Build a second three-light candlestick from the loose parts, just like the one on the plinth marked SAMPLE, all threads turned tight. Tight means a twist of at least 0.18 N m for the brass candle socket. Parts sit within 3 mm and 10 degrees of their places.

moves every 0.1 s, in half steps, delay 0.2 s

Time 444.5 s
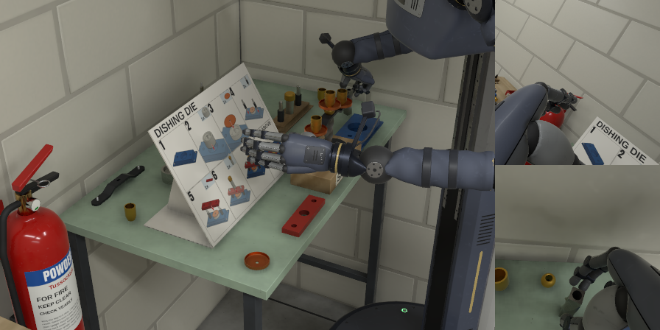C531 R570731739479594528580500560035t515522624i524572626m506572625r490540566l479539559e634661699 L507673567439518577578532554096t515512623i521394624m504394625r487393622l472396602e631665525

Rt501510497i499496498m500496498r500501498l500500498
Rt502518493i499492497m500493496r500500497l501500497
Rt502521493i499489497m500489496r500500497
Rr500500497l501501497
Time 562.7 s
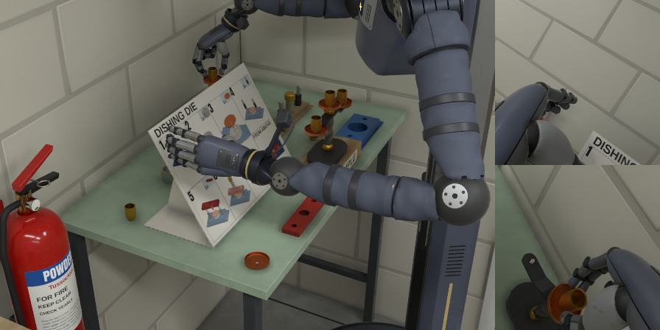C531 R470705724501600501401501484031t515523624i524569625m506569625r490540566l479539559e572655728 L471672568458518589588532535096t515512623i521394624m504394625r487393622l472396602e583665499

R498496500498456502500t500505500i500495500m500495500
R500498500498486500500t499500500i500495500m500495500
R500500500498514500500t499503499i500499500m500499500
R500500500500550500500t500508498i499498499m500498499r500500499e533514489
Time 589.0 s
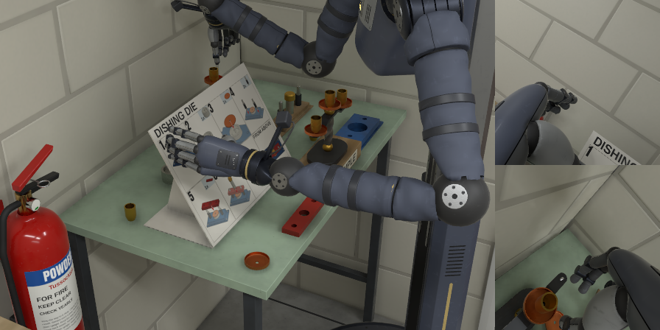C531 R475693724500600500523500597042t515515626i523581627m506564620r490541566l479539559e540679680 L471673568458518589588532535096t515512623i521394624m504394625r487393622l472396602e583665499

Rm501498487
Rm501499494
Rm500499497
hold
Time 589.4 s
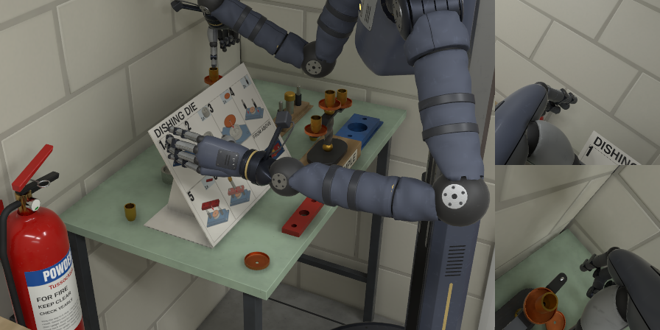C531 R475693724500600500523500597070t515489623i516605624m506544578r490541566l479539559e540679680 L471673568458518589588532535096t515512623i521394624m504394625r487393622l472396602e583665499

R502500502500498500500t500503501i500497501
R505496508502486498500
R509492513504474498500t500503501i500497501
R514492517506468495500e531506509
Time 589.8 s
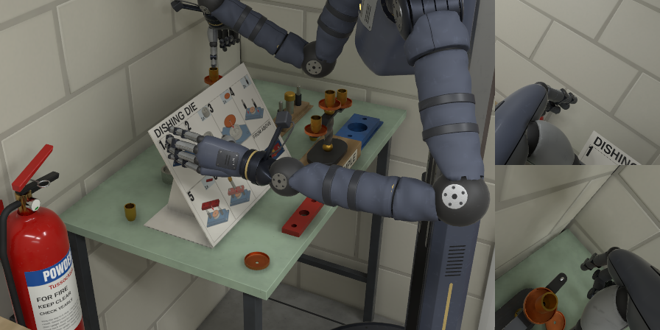C531 R475693724500600500523500597071t516488623i515605624m506543575r490541566l479539559e540679681 L471673568458518589588532535096t515512623i521394624m504394625r487393622l472396602e583665499

R514492517506466495500t499501500e532508501
R514492515504464496500e535506509
R514492515504464496500t499501500i499499500
R514492517506464495500
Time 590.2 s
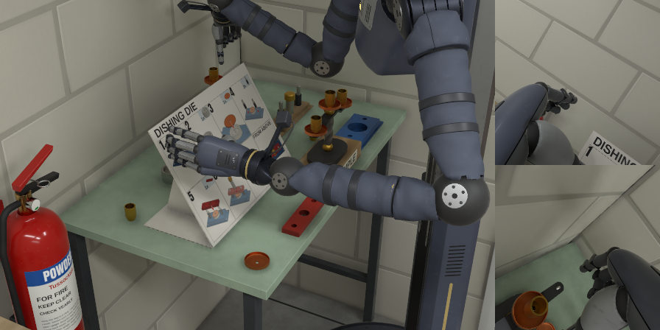C531 R477691728503600504501496600066t516491624i516602625m506543575r490541566l479539559e546680683 L471672568458518589588532535096t515512623i521394624m504394625r487393622l472396602e583665499

R514494515506464497500t500501500
R515496513504464498500
R515498513504464496500i500499501
R515500511506464495500
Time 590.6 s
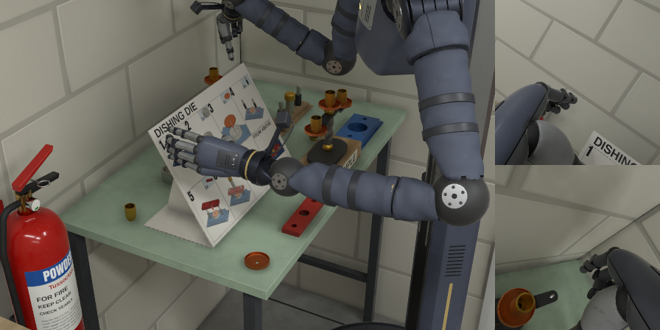C531 R480690731504600508473493596064t515493624i515601625m506543575r490541566l479539559e555681688 L471673568458518589588532535096t515512623i521394624m504394625r487393622l472396602e583665499

R515500509506464495500t500501500
R515504507506466495500
R517506506504466496500t500502500
R519508504504464496500t500501500i500499500e557486528
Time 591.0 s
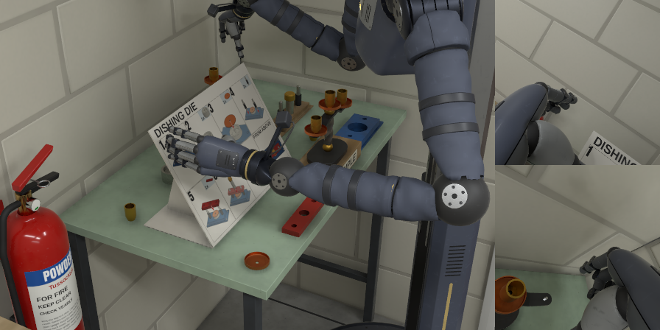C531 R484690733505599513448491585063t515493624i515600625m506543575r490541566l479539559e565680693 L471673568458518589588532535096t515512623i521394624m504394625r487393622l472396602e583665499

R521510504506464495500t500501500i501500500
R522514504506464495500
R524516502504464498500i500499500
R524520500504464498500
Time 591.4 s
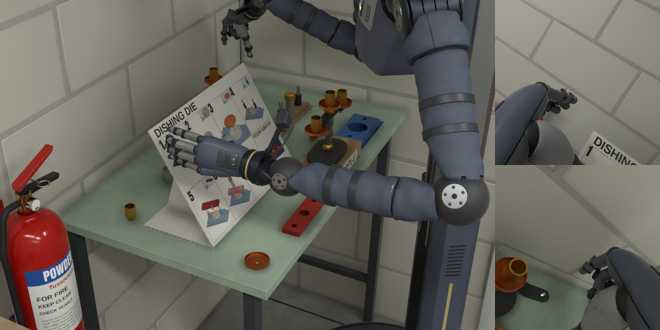C531 R487691735505598518427491568061t515495624i515599626m506543575r490541566l479539559e577677699 L471673568458518589588532535096t515512623i521394624m504394625r487393622l472396602e583665499

R524526500504466496500t500502500
R522532498504466496500t500507501i500495501m500500498r500500499l500500499
R519540494504464496500t500501500i500499500m500500499r500499500l501500500
R515546490506464495500t500506501i500494501m500500499r500500499
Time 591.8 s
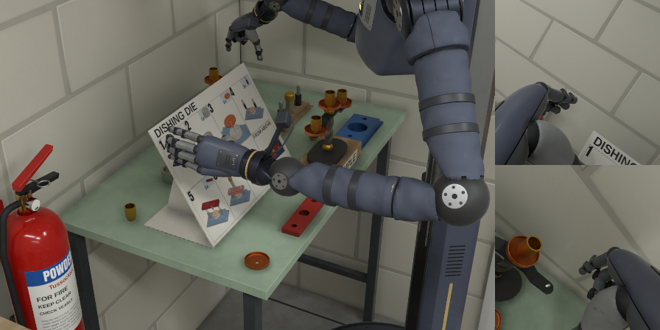C531 R492696735502597522412491546060t515496624i515598626m506543575r490541566l479539559e590672703 L471673568458518589588532535096t515512623i521394624m504394625r487393622l472396602e583665499

R511552489506464495500t500499499i500499499m500500501r500500501l500500501
R509560485504464496500t500506501i500496501m500501500r500500499l500501500
R504566481504464496500t500498499i500503499m500500501r499500500l500500501
R500572480504464496500t500504500i500497500l501500500
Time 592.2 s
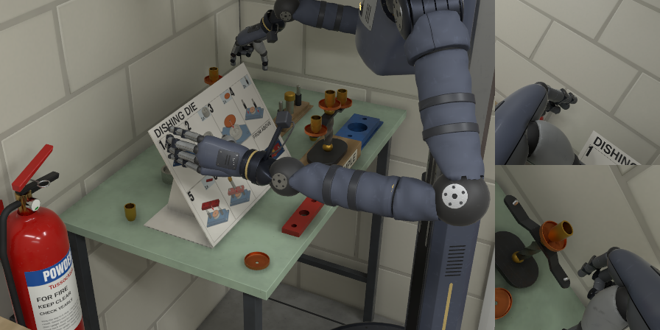C531 R496705733499596526402494520052t515501625i515593626m506543574r490540566l479539559e599666706 L471673568458518589588532535096t515512623i521394624m504394625r487393622l472396602e583665499

R498576478504464496500t500511500i500489500m500500498r500500498l500500498
R496580476504466498500t500501500i500498500m501500500r501500500l500499500
R493578475504468498500t500505500i500497500m500500499l500500499
R492566479504472498500t500495499i500504499m500500501r500500501l500500501
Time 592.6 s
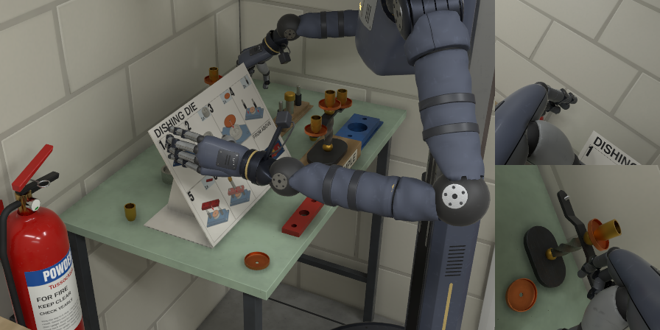C531 R496721729496596529400497493046t515505625i515589626m506543574r490540565l479539559e600661712 L471673568458518589588532535096t515512623i521394624m504394625r487393622l472396602e583665499

R494548484502480498500
R499524492500490498500t500496500
hold
hold
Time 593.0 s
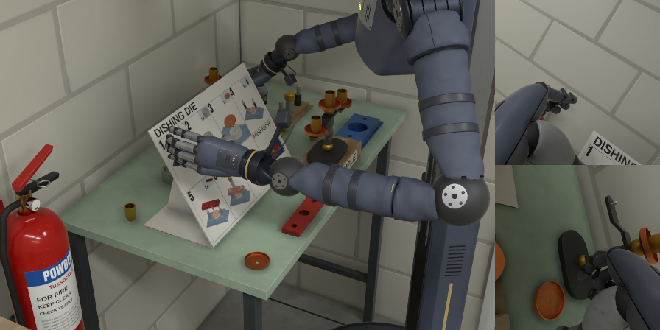C531 R494735725492595530404500473046t515505624i515589626m506544574r490540566l479539559e595660717 L471673568458518589588532535096t515512623i521394624m504394625r487393622l472396602e583665499

hold
R500522500
R500542500
R500542498
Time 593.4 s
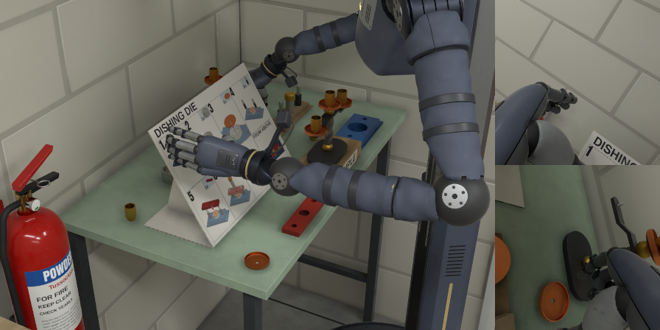C531 R494736724491595530404500472048t515503625i515590625m506544574r490540566l478539559e594659717 L471673568458518589588532535096t515512623i521394624m504394625r487393622l472396602e583665499

R500530500
R500516500
R502506500
hold
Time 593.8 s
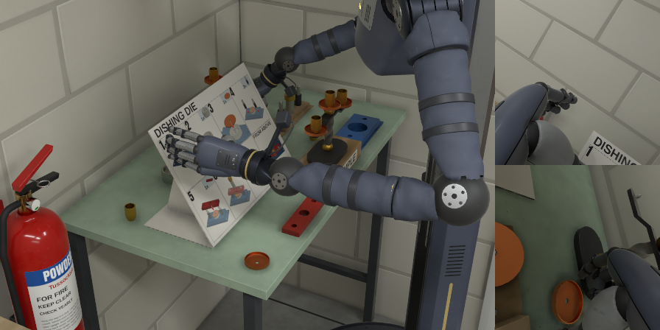C531 R494744724492595530404500472048t515503625i515590625m506544574r490540566l478539559e592662716 L471673568458518589588532535096t515512623i521394624m504394625r487393622l472396602e583665499

Rt500503500i500495500
Rt500511500i500488500
Ri500488500
Rt500510500i500495500
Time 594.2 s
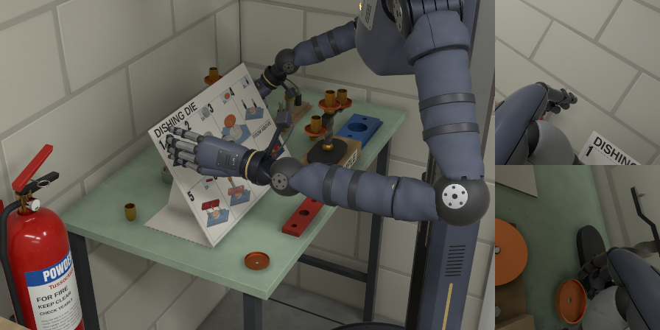C531 R494745724491595530404500472048t515503625i515590625m506544574r490540566l478539559e592662715 L471673568458518589588532535096t515512623i521394624m504394625r487393622l472396602e583665499

Rt501503500i501496500
Rt501501500i501496500
Rt501506499i501490499m500500498r500500498l501500498
Rt501512499i501485498m500500497r500500497
Rt501513499m500500497l501500497
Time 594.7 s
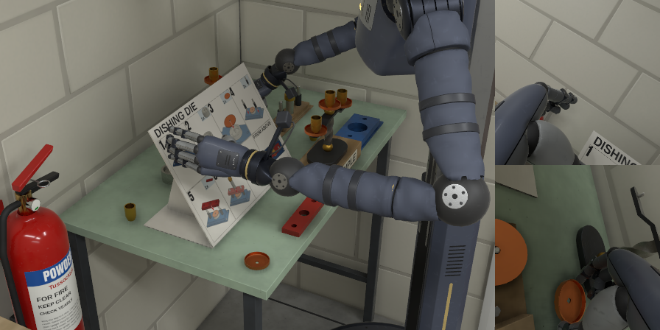C531 R494744724491595530404500472035t514511625i515580625m506544574r490540566l478539559e592662715 L471673568458518589588532535096t515512623i521394624m504394625r487393622l472396602e583665499

Rt502516498i502485498m500500497r500500497
Ri502485498m500500497r500500497l501500498
Rm500500497l500500498
Rt501515498m500500497r500500497l500500498
R500498500
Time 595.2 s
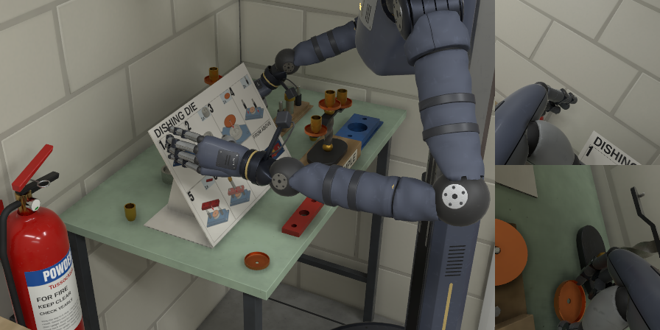C531 R494744724491595530404500472033t515513624i515578625m506544569r490540562l479539556e592662715 L471673568458518589588532535096t515512623i521394624m504394625r487393622l472396602e583665499

R500480500m500500497r500501497l500501498
R500458502
R503436508500504500500m500500497l500501498
R507422511500508500500m500501498r499501499
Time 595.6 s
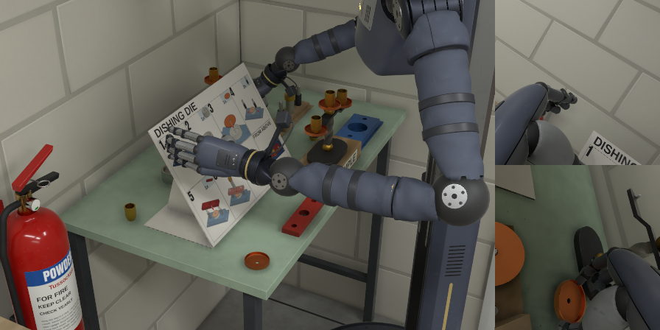C531 R494742724491595530404500472033t515513624i515578625m506544566r490540558l479540553e592661716 L471673568458518589588532535096t515512623i521394624m504394625r487393622l472396602e583665499

R508416517500512500500
R503414526500514500500
R487418531500516500500r500501499l500501499
R470428537500518500500
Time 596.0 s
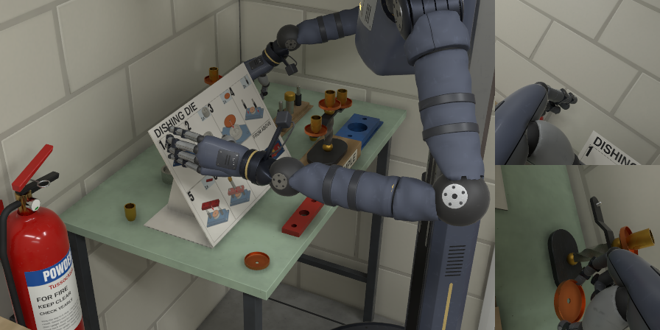C531 R496725728493595530402500479034t515513624i515578625m506545563r490541557l478541552e598657718 L471673568458518589588532535096t515512623i521394624m504394625r487393622l472396602e583665499

R450448545500520500500
R441466548500520500500
R444480542500514500500
R457490530500508500500
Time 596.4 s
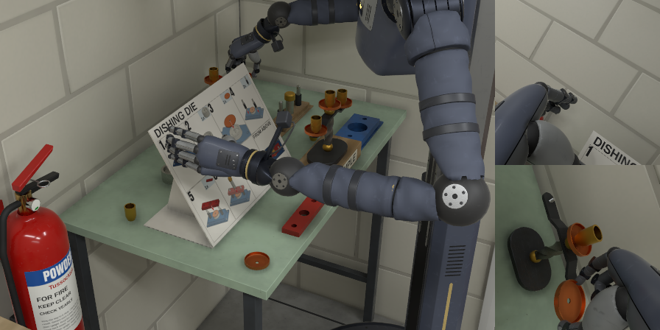C531 R489712736497595531400500492034t515513624i515578625m506545563r490542556l478542551e594655721 L471673568458518589588532535096t515512623i521394624m504394625r487393622l472396602e583665499

R478496516
R494498505
R500498500502500500500
hold
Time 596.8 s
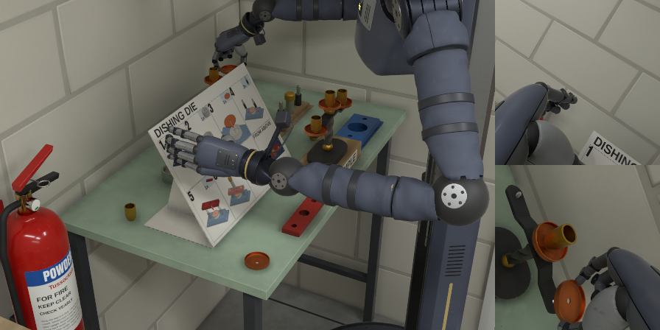C531 R481710742499595530400500498034t515513624i515578625m506545563r490542556l478542551e585656724 L471673568458519589588532535096t515512623i521394624m504394625r487393622l472396602e583665499

hold
hold
R500504500
R502510500
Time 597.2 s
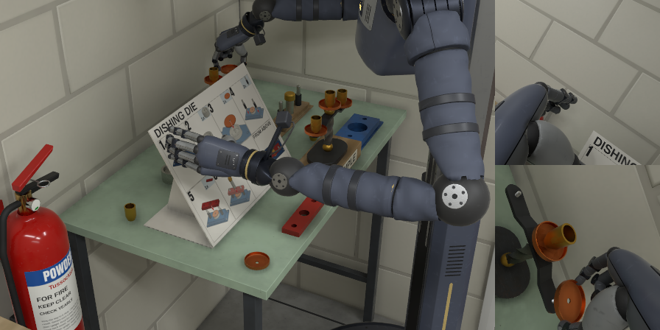C531 R481710742499595531400500498034t515513624i515578625m506545563r490542556l478542551e584657724 L471673568458518589588532535096t515512623i521394624m504394625r487393622l472396602e583665499

R500512498
R500512498
R500510500
R500510500
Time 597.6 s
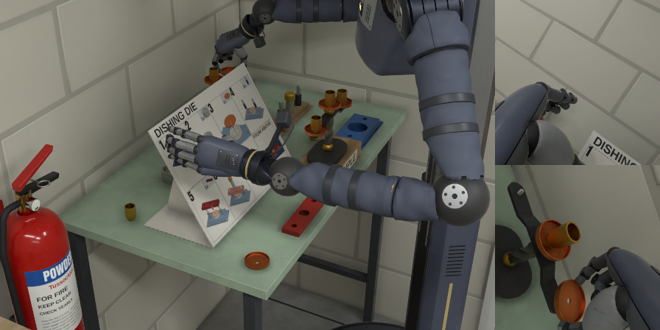C531 R481711742499595531400500498034t515513624i515578625m506545563r490542556l478542551e584657723 L471673568458518589588532535096t515512623i521394624m504394625r487393622l472396602e583665499

R498510500
R500512500
R500512500
R502512500
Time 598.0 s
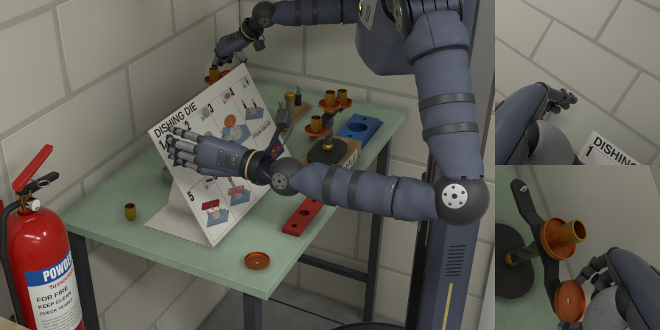C531 R480714742499595531400500498034t515513624i515578625m506545563r490542556l478542551e584658723 L471673568458518589588532535096t515512623i521394624m504394625r487393622l472396602e583665499

R500510500
R500510500
R500510500
hold
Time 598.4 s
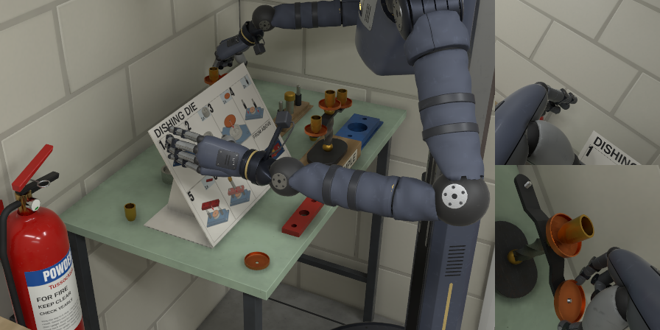C531 R481717742499595531400500498034t515513624i515578625m506545563r490542556l478542551e584659722 L471673568458518589588532535096t515512623i521394624m504394625r487393622l472396602e583665499

R500502500
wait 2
Rt501509499i500491499r500501500
Rt500502500i500498500r500501500
Rt500499500i500501500r500499500
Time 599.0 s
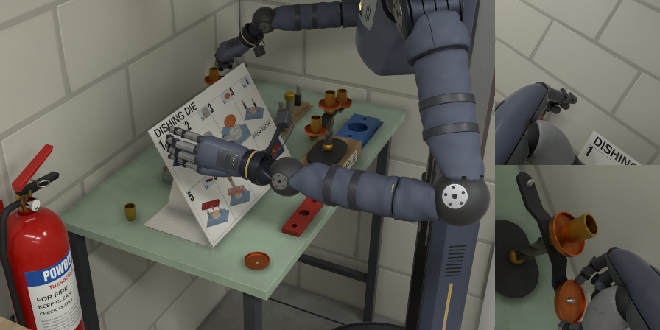C531 R481718742499595531400500498034t514513624i515578625m506545563r490542556l478542551e583659722 L471673568458518589588532535096t515512623i521394624m504394625r487393622l472396602e583665499

Rt500499500i500502500r500499500
Ri500501500
Rt500498500i500502500
Rt500497500i500502500
hold
Rt501500500i500502500m500499504r500498502l500499501
Rm500500506r500499506l501498505
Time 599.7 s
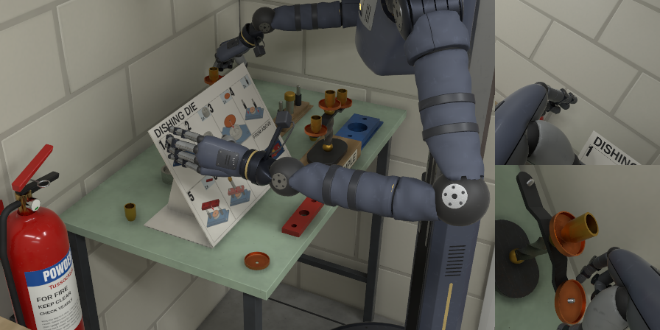C531 R481718742499595531400500498039t514509624i515582625m506545563r490542556l478541551e583659722 L471673568458518589588532535096t515512623i521394624m504394625r487393622l472396602e583665499

Rt500499500i500504500m500500506r500499506l500499504
Rt500499500i500503500m500500506l500500504
Rm500499505r500500502l500499504
Rr500500502l501499504
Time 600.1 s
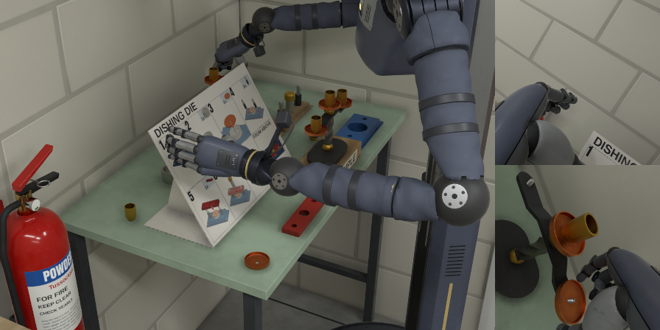C531 R481718742499595531400500498041t515508624i515585625m506544569r490540562l478540555e583659722 L471673568458518589588532535096t515512623i521394624m504394625r487393622l472396602e583665499

R500496500t500498500i500501500m500500502r500500502
R500490500r500500502
R502478498t500499500r500500502
R506462495
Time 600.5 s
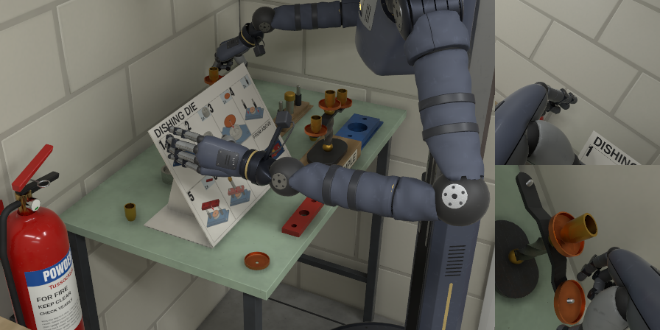C531 R481717742499595531400500498043t515507624i515586625m506543574r490540564l479539559e583659722 L471673568458518589588532535096t515512623i521394624m504394625r487393622l472396602e583665499

R513452491
R521454486
R523466486
R513484491
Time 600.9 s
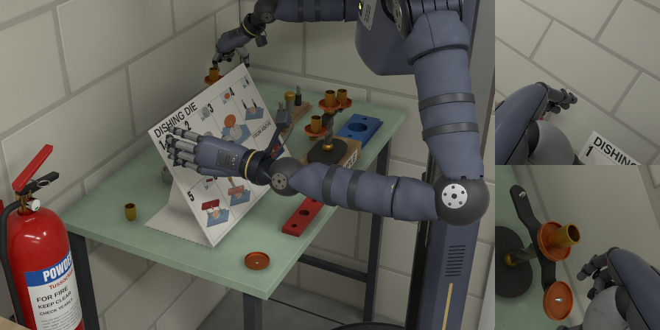C531 R482709741499595531400500498044t515506624i515587625m506544574r490540566l479539559e586657723 L471673568458518589588532535096t515512623i521394624m504394625r487393622l472396602e583665499

hold
hold
hold
hold
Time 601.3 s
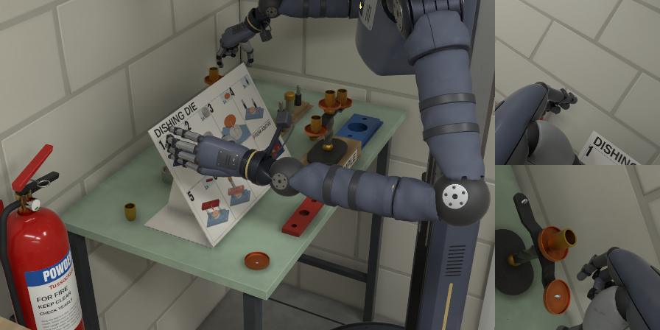C531 R485706739499595531400500498044t515506624i515587625m506544574r490540566l479539559e589656723 L471673568458518589588532535096t515512623i521394624m504394625r487393622l472396602e583665499

hold
Rt500499501i501503501m500500503
Rt500494501i503508501m499502518
Rt500487500i506513500m498522540
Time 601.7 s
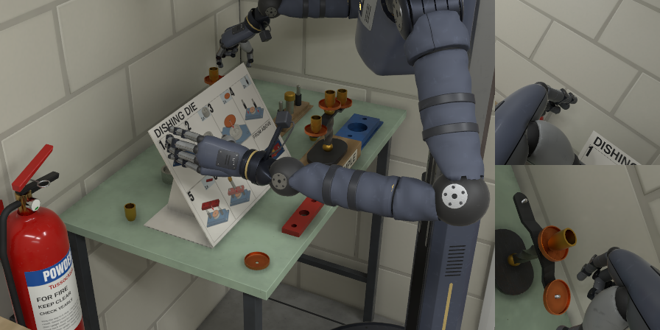C531 R485706739499595531400500498044t515506624i515587625m506544574r490540566l479539559e589656723 L471673568458518589588532535096t515512623i521394624m504394625r487393622l472396602e583665499

Rt500484498i506512499m499544544
Rt500488498i506509499m501554532
Ri504506499
Ri502503499m501523501
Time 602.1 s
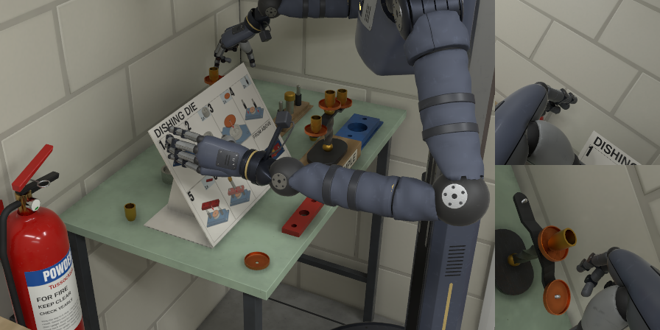C531 R485706739499595531400500498080t515492624i521601625m504573620r490540566l479539559e589656723 L471673568458518589588532535096t515512623i521394624m504394625r487393622l472396602e583665499

hold
Re501506494
Re500524478
Re496544456
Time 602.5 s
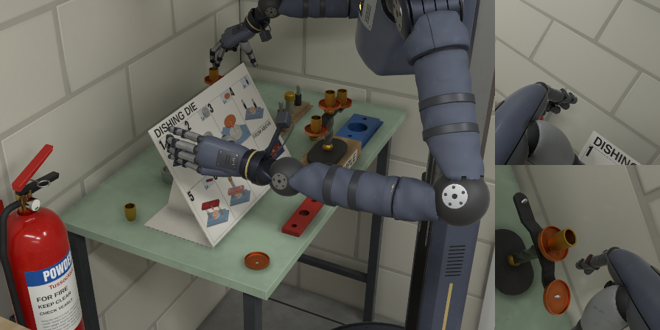C531 R485706739499595531400500498096t515488623i524603625m506605625r490540566l479539559e589656723 L471673568458518589588532535096t515512623i521394624m504394625r487393622l472396602e583665499

Re490554445
Re486554439
Re482552438
Re478544442
